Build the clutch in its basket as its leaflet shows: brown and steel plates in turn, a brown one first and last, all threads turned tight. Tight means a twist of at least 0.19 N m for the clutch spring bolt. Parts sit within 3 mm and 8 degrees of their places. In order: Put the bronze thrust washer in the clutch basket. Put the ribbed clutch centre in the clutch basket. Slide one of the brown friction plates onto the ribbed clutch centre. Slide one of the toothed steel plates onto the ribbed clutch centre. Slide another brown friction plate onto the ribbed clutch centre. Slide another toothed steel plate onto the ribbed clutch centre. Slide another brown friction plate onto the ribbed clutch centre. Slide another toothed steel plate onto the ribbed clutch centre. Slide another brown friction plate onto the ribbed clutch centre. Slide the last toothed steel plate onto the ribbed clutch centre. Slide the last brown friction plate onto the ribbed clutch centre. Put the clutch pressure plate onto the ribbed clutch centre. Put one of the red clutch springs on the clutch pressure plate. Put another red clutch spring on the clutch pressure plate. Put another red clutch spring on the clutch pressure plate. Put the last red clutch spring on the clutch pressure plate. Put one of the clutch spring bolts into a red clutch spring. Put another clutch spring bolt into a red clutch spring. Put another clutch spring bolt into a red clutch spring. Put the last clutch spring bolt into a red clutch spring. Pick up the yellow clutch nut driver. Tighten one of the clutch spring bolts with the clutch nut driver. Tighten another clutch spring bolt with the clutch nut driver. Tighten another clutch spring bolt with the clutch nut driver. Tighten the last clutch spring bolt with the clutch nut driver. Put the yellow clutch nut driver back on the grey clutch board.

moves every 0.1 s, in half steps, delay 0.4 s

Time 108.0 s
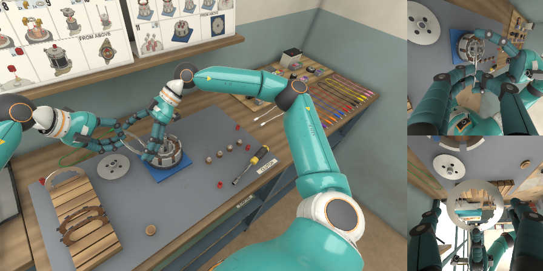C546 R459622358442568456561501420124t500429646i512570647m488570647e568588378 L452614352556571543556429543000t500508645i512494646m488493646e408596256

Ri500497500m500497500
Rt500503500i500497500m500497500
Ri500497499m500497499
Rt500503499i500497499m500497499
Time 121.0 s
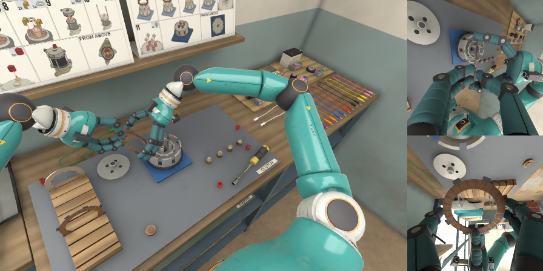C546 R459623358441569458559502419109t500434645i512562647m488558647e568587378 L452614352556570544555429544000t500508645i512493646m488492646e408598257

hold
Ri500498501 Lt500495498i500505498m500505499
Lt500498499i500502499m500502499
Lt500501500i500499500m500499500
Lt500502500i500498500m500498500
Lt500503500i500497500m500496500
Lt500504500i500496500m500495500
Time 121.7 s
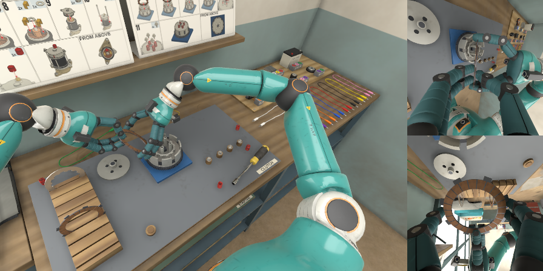C546 R459622358441569458559501419106t500437646i512560647m488559647e568587378 L452614352556570544555429544000t500508645i512493647m488492646e408598257

Lt500505500i500495500
Lt500504500
Li500497500
hold
L499498497
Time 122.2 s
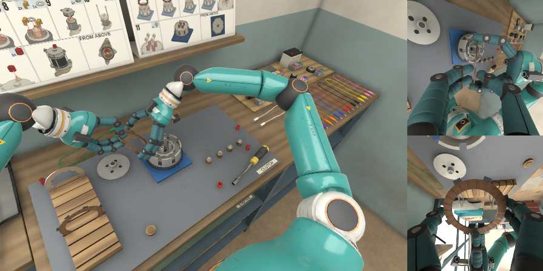C546 R459622358441569458559501419106t500437646i512560647m488559647e568587378 L452614352556570544555429544007t500512645i512489647m488487646e408598257

L491488491
R500500500501500498500 L478478486497498501500
R505502504502504495500 L466482482492486503500
R510504511506506487500 L457492483483472503500
R521508523514512474500 L451506487475458502500
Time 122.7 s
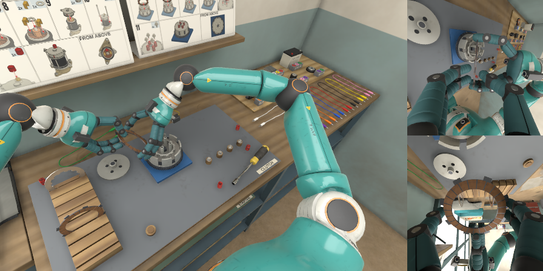C546 R459622358441569458559502419106t500437646i512560647m488559647e568587378 L451613352556571544555429544013t500516645i512485647m488486646e408598256

R531514534521518459500 L448520489470448504500
R536520541526522448500 L445526490467442505500
R539522544525524445500 L446526493467442505500
R541522545527526444500 L445526495464442506500
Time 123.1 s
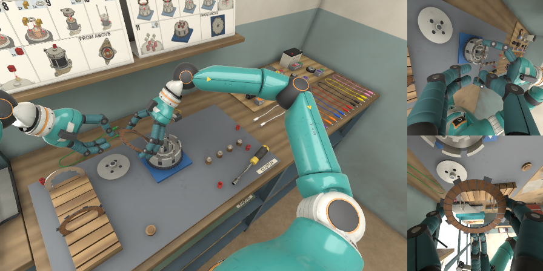C546 R460623360445574462556500417106t500437646i512560647m488559647e567585377 L444610349549575545549434557013t500516645i512485647m488486646e407594253

R539522544527524446500 L445526495464442506500
R529528533521518459500 L446524493467442505500
R519538522513512471500 L446526493467442505500e517480530
R510546511507506485500 L447526496465442504500e522482539
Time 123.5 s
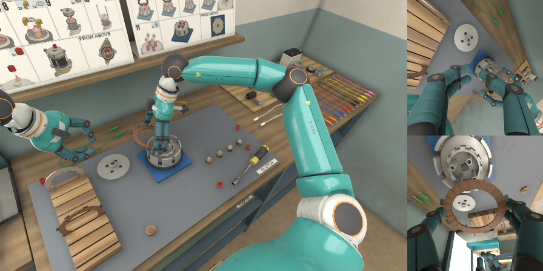C546 R469628370473595485541497409106t500437646i512560647m488559647e561576372 L431616347527587541519453586013t500516645i512485647m488486646e408590251

R503548503 L447526496465442504500
R500538500 L447528496466444507500
R501526498500500500500 L452532496469450506500
R501512498 L464538497479464503500
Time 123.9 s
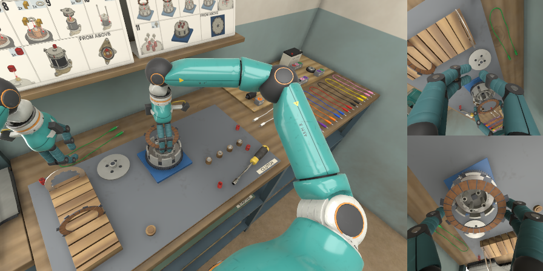C546 R475636376499600500529500404106t500437646i512560647m488559647e550573368 L418622345510596525480477595013t500516645i512485647m488486646e411586256

L479546497488480503500
L492540499495492502500
L498530499
L500514500
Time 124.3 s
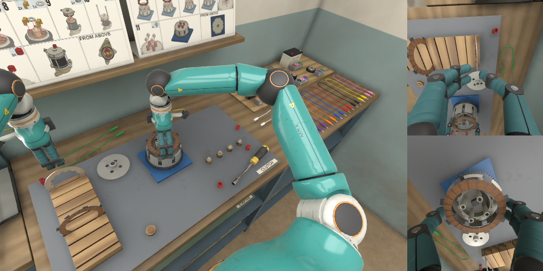C546 R475643376500600500528500404106t500437646i512560647m488559647e549576369 L407629344501600503444498583013t500516645i512485647m488486646e416585267

hold
hold
R502504501499502506500 L502508501
R502506501500504511500 L501516503
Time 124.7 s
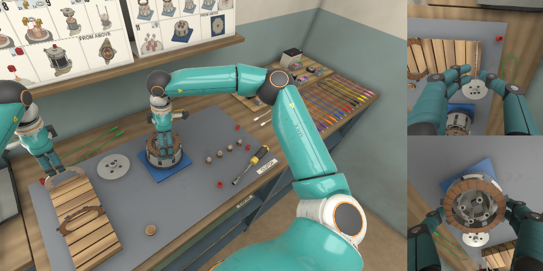C546 R475643376500600500528500404106t500437646i512560647m488559647e550576369 L405637343500600500439500579013t500516645i512485647m488486646e416588270

R503504499500502509500 L499520502
L499520502500498500500
R500500500 L499518502
L499512502
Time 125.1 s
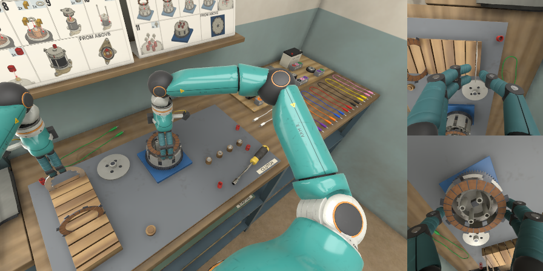C546 R476644376497600500527501404106t500437646i512560647m488559647e551576370 L406638343500600500439500579013t500516645i512485647m488486646e416589270

L500506500
hold
L500500500
hold
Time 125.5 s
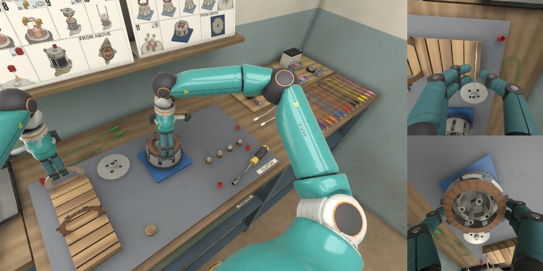C546 R476644376494600500527502404106t500437646i512560647m488559647e553576371 L405642344500600500438500579013t500516645i512485647m488486646e416591270

hold
Rt500503501i500499500 Lt500496500i500504500m500503500
Rt500501500m500499500 Lt500495500i500505500m500504500
Rt500499500i500501500m500501500 Lt500495500i500505500m500504500
Rt500498500i500502500m500502500 Lt500495500i500505500m500504500
Rt500497500i500504500m500504500 Lt500495500i500505500m500504500
Rt500496500i500505500m500505500 Lt500495500i500505500m500504500
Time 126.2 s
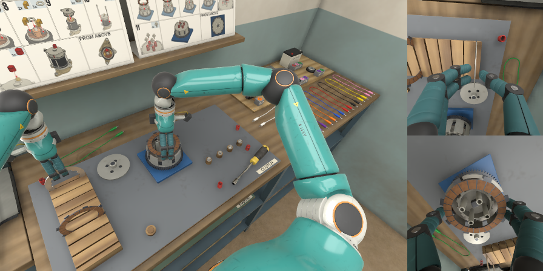C546 R476644376494600500527502404106t500437646i512560647m488559647e553576371 L405642344500600500438500579012t500515645i512486647m488486646e415591270

Rt500493500i500508500m500510500 Lt500499500i500501500m500505500
Lt500498499i500502499m500501500
Ri500504500 Lt500495497i500505497m500502498
Lt500491496i500507497m500504497
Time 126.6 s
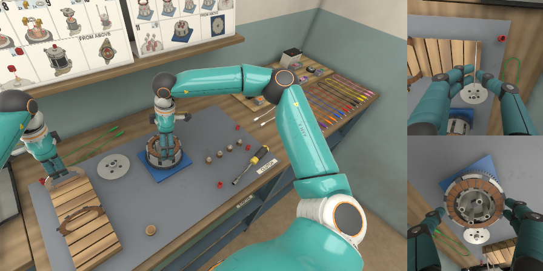C546 R476644376494600500527502404110t500434645i512562647m488561647e553576371 L405642344500600500438500579000t500509646i512491647m488491646e415591270

R500498500 Lt500491496i500507497m500506497
R500486500e501488494 L500498500
R500472500 L500494500i500507497
R498464499 L500482500
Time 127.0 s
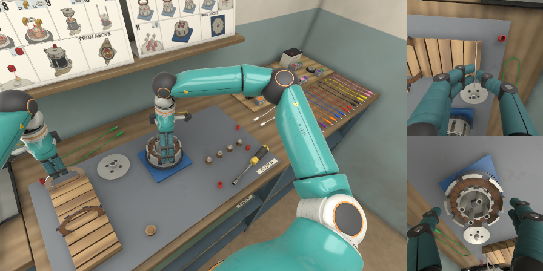C546 R476644376494600500527502404126t500427645i512570647m488571647e553576371 L405642344500600500438500579000t500508645i512493647m488492646e416591270

R500466500 L500470500
R500480500 L500460500
L502456501
L502464501
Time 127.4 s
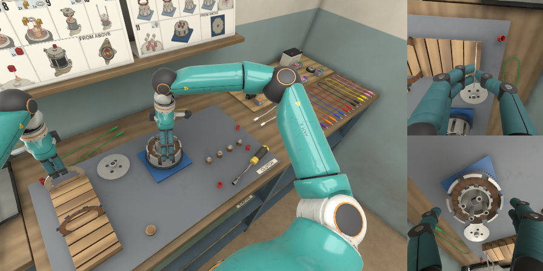C546 R476640376494600500527502404126t500427645i512571647m488571647e553574370 L405641344500600500438500579000t500507645i512493647m488492646e416591270

L500478500
L500490500
hold
hold
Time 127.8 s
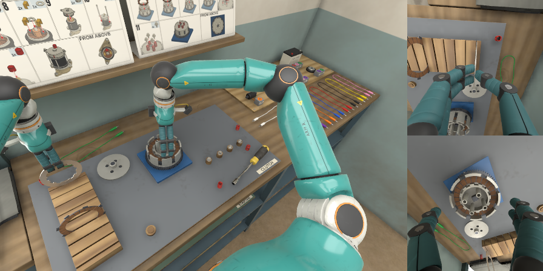C546 R476636376494600500527502404126t500427645i512571647m488571647e553573369 L405633344500600500438500579000t500507645i512493647m488492646e417588271

hold
Rt500498500i500503500m500503500 L511474509
L525450518502502501500
Rt500498500 L536440523504508500500
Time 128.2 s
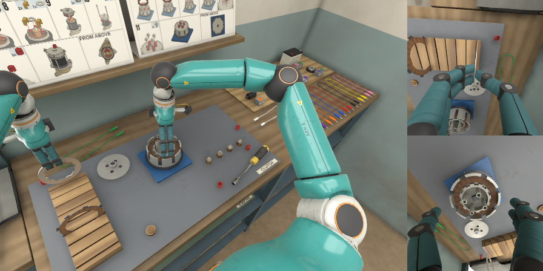C546 R476636376494600500527502404126t500427645i512571647m488571647e553573369 L405631344500600500438500579000t500507645i512493647m488492646e418587271

L539448520510516498500
L541464512517528497500
L540484505523538497500
L541494501526544496500e470498451
